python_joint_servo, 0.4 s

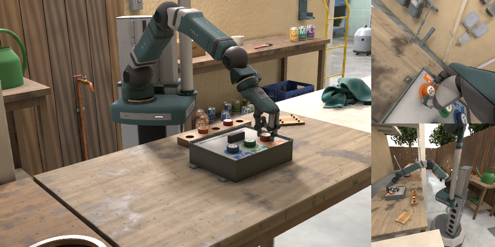R joints -48 39 75 29 -1, 515 525 76, 1 -1 -100, 66 75 0, 20, tips 18 23 125, 14 71 125, 7 45 69. Torso joints 491. Base. Camera 1771 571 511, -93 -21 -30, -21 98 -3
arm.servo_j([-0.836, 0.680, 1.310, 0.507, -0.024])
arm.gripper.move(0.020)
arm.move_thumb(0.018, 0.023, 0.125)
arm.move_index(0.014, 0.071, 0.125)
arm.move_middle(0.007, 0.045, 0.069)
torso.move(0.491)
base.move(0.000, 0.000, 0.000)

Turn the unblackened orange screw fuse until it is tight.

arm.gripper.move(0.013)
arm.move_thumb(-0.004, 0.029, 0.124)
arm.move_index(0.035, 0.065, 0.125)
